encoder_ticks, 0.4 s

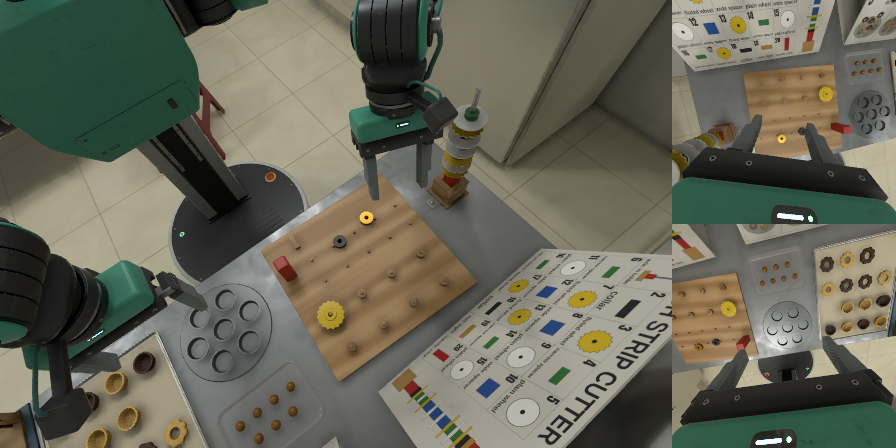R joints 106 27 -88 89 -76 99 -116, 603 -92 1047, 0 0 -100, 0 -100 0, 110. L joints 101 59 -87 107 92 -80 -149, 610 282 1008, 32 -19 -93, -33 -94 8, 63. Torso joints 530. Camera 816 95 1457, -42 15 -90, 57 81 -13
3257,2352,1046,3064,1188,3178,729,110,3197,2720,1064,3271,3098,1138,348,63,530

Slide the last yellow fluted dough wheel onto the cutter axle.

3257,2352,1046,3064,1188,3178,728,110,3060,2684,1043,3348,2903,1372,375,63,530
